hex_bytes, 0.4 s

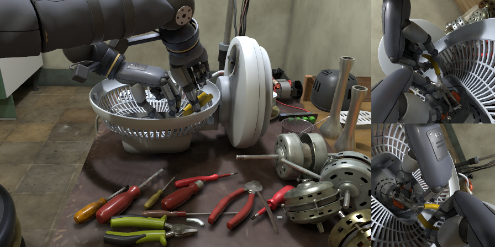R 26 290 657, 36 92 -11, -10 16 98, 0, tips 16 37 124, 16 57 126, 6 45 63, -10 43 56, -22 42 51. L -38 335 699, 37 93 3, -93 37 6, 12, tips 15 -33 124, 24 -61 126, 7 -60 125, -10 -40 66, -21 -39 59. Camera 396, 1 45 89, 100 -2 0

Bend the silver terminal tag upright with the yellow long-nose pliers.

8017FD7FA800800800FFF8008008008008008008008008008008008008008008008147F8805800800800DEB800800800800800800800800800800800800800800800
